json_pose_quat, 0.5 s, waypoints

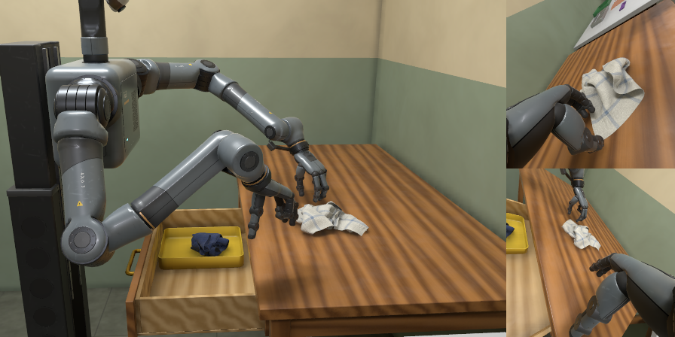R 480 -247 919, 2 1 -100, 76 65 2, 96, tips 17 -13 122, 29 106 123, 6 107 124, -13 41 67. L 638 168 847, 1 0 -100, -66 75 -1, 46, tips 17 -15 124, 26 -78 125, 6 -78 125, -13 -41 66. Base. Camera 382 -1313 1376, 5 96 -29, 100 -5 1
{"right": {"position": [0.480, -0.247, 0.919], "rotation": [0.005, 0.420, 0.908, 0.008], "gripper": 0.096, "thumb": [0.017, -0.013, 0.122], "index": [0.029, 0.106, 0.123], "middle": [0.006, 0.107, 0.124], "ring": [-0.013, 0.041, 0.067]}, "left": {"position": [0.638, 0.168, 0.847], "rotation": [0.005, -0.352, 0.936, -0.004], "gripper": 0.046, "thumb": [0.017, -0.015, 0.124], "index": [0.026, -0.078, 0.125], "middle": [0.006, -0.078, 0.125], "ring": [-0.013, -0.041, 0.066]}, "base": [0.000, 0.000, 0.000]}

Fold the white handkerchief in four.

{"right": {"position": [0.480, -0.246, 0.919], "index": [0.029, 0.107, 0.123], "ring": [-0.013, 0.041, 0.066]}, "left": {"position": [0.636, 0.158, 0.851], "rotation": [0.001, -0.116, 0.993, -0.008], "thumb": [0.017, -0.015, 0.123], "middle": [0.006, -0.079, 0.124]}}
